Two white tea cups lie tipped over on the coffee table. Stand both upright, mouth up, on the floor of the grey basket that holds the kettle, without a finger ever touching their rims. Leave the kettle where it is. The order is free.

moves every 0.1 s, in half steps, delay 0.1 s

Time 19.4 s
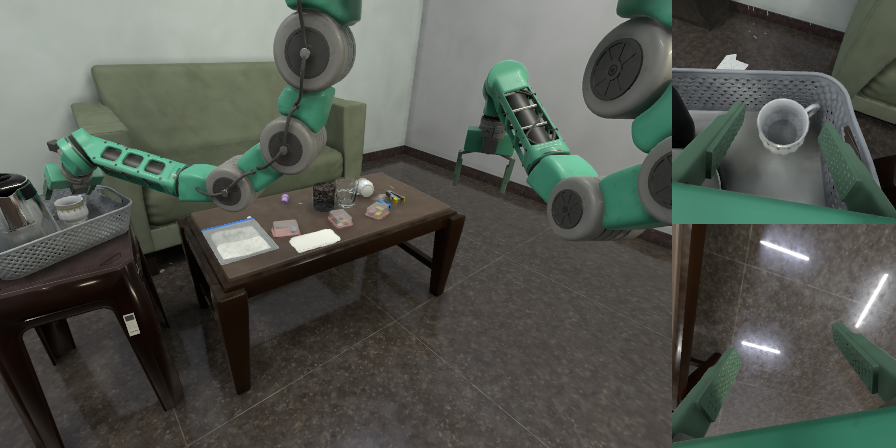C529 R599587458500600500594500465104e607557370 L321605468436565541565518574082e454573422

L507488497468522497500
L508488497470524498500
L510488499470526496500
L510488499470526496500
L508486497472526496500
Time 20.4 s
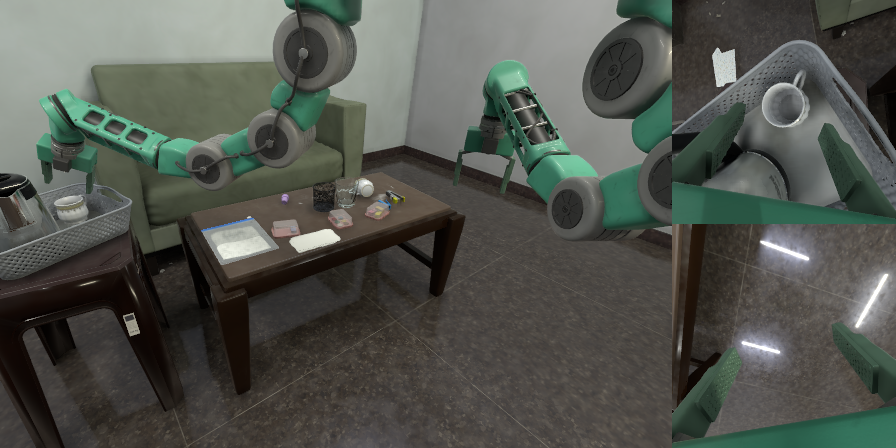C529 R599587458500600500594500465104e607557370 L326599467456586526590540519082e444563426

L512488500477530493500
L510488499479530493500
L510486499479532493500
L512488500479532493500
L512486500479532493500
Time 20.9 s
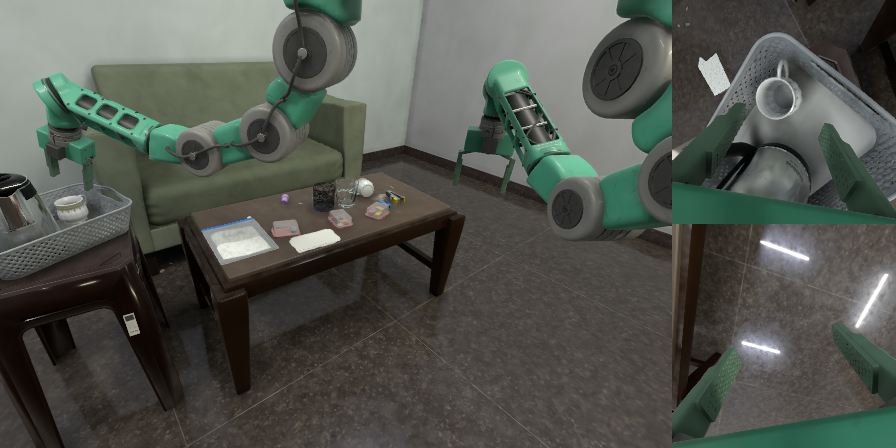C529 R599587458500600500594500465104e607557370 L329595467467593518592536485082e439557429

L514488500481532493500
L512486500481532491500
L512486500483532492500
L512486500483534492500
L512488500483534492500
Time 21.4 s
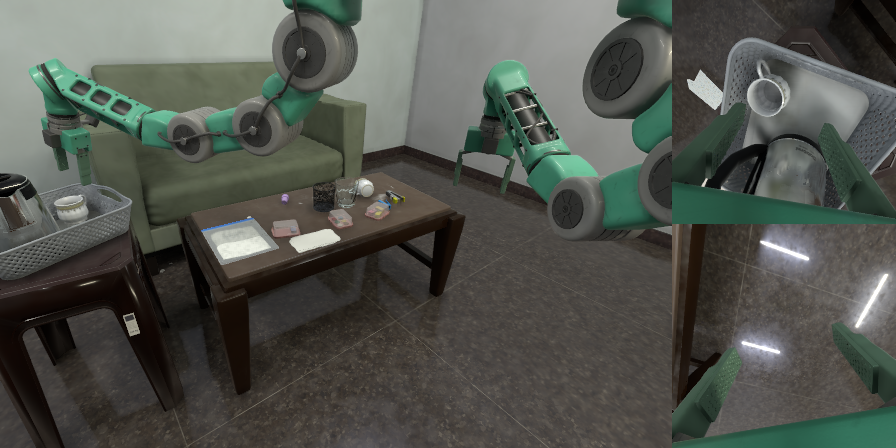C529 R599587458500600500594500465104e607557370 L332592466478597510585524453082e435550432

L510488499487530492500
L508490499491524493500
L506494499493514495500
L504498501496506497500
hold
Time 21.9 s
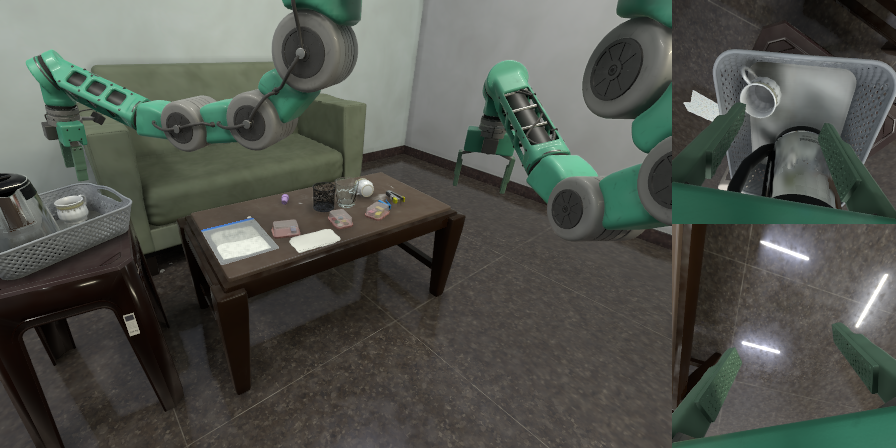C529 R599587458500600500594500465104e607557370 L334589466485599504574514434082e432545434

hold
hold
B500500496
B501499488
B503498476
B504498464
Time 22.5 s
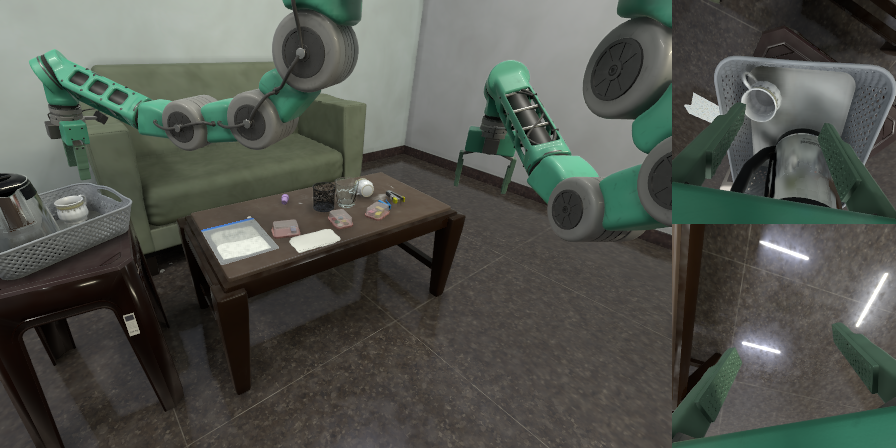C529 R600587457500600500593500463104e607557369 L335589469485599504573513433082e432545436

B505498454
B506497445
B507496437
B508496430
B509497426
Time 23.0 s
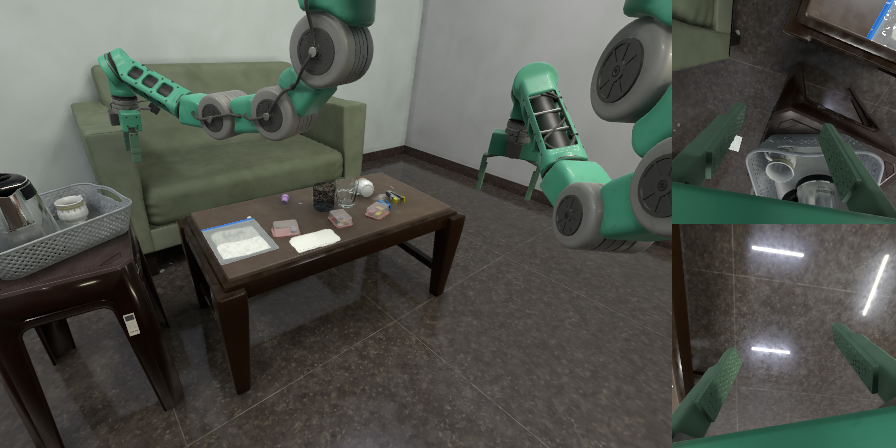C529 R614587450500600500585500447104e604557362 L356589509486599507559514421082e445545459

B509497422
B510497421
B510498421
B510498424
B509498427
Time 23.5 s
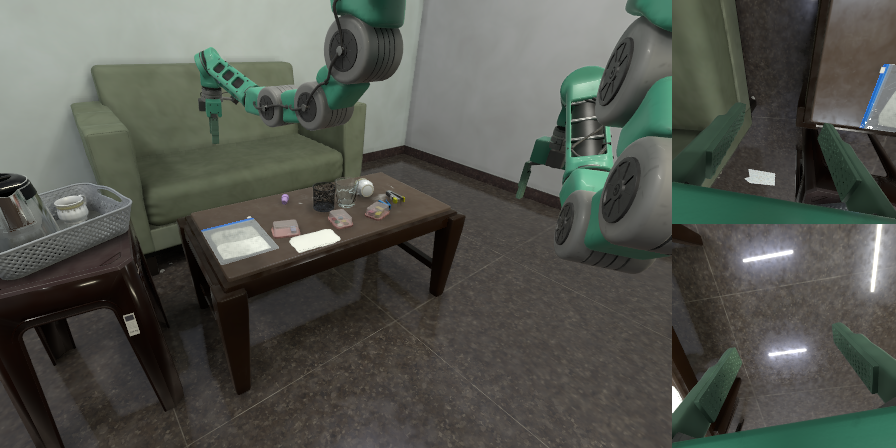C529 R632587433500600500566500425104e597557352 L402589564489599510534513407082e473545491

B508499433
B507499440
B507499448
B506499458
B504499469
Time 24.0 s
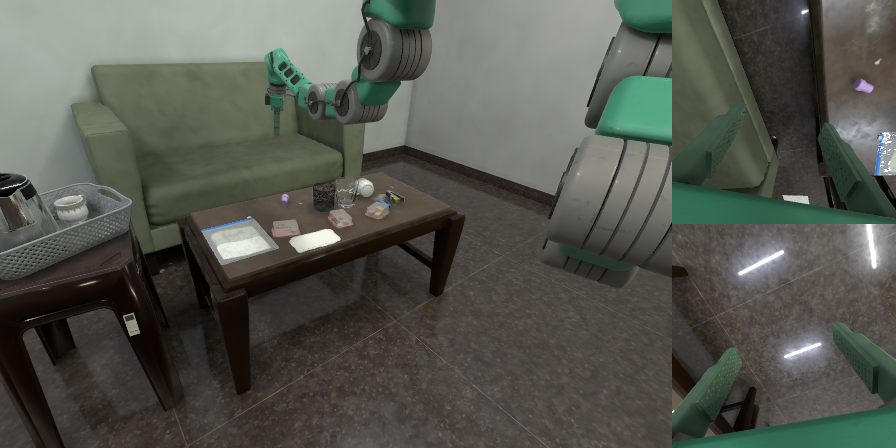C529 R643587417500600500546500411104e590557346 L451589599491599512511513401082e502545511

B502499480
hold
hold
hold
hold
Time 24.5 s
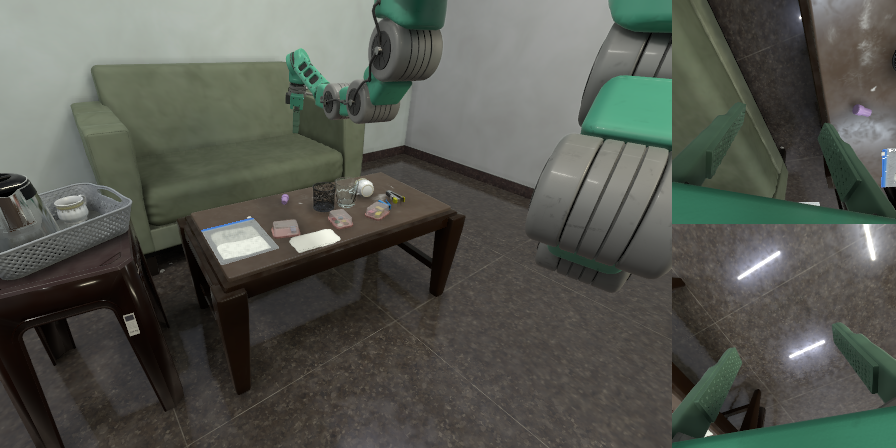C529 R645587411500600500540500409104e587557345 L465590606492599513504513401082e510545514

hold
hold
hold
hold
L510502497496508499508
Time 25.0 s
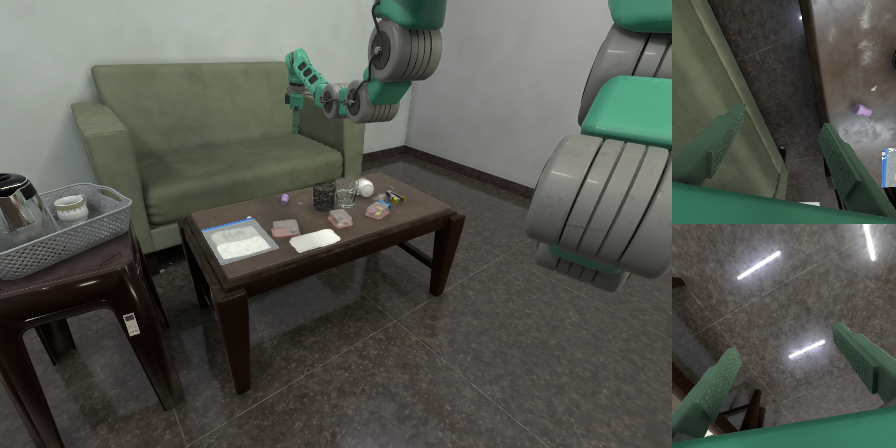C529 R645587412500600500541500409104e587557345 L465590606492599513504513401082e510545514

L521504495492518501500
L537506493490526501500
L550508491488530498500
L560510490486532498500
L566512489486534498500
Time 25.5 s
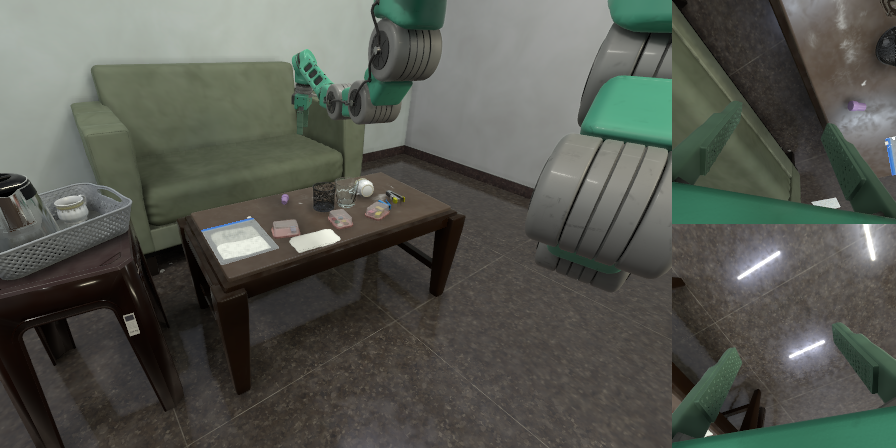C529 R645587412500600500541500409104e587557345 L474591605495600506485505401090e513546515

L570512488486534498500
L575512486486534498500
L577514487486534498500
L577516487486534496500
L579516485486532496500
